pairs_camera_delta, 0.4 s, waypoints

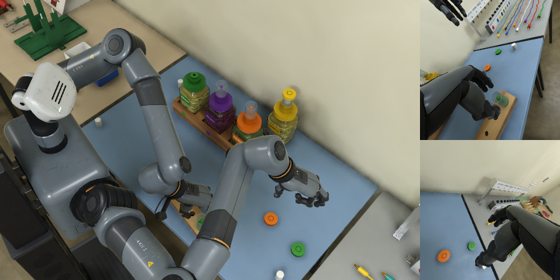R 226 145 1084, -2 60 80, 99 13 -8, 85, tips 17 -4 124, 28 97 125, 6 98 124, -13 40 66. L -32 213 1210, -1 59 81, -99 9 -8, 46, tips 17 -16 123, 26 -78 124, 6 -79 124, -13 -40 66. Base. Camera 1207, 1 -59 -81

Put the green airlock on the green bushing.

R: position x=+0 y=+0 z=+0 rotation rx=+0.3 ry=-0.1 rz=+0.1 thumb thumb_x=+0 thumb_y=+0 thumb_z=+0 index index_x=+0 index_y=-1 index_z=+0 middle middle_x=+0 middle_y=+0 middle_z=+0 ring ring_x=+0 ring_y=+0 ring_z=-1 | L: position x=-2 y=+8 z=+1 rotation rx=-0.1 ry=+0.8 rz=+1.1 grip=-1 thumb thumb_x=+0 thumb_y=+0 thumb_z=+0 index index_x=+0 index_y=+0 index_z=+0 middle middle_x=+0 middle_y=+0 middle_z=+0 ring ring_x=+0 ring_y=+0 ring_z=-1 | base forward=+0 left=+0 turn_left=+0.0
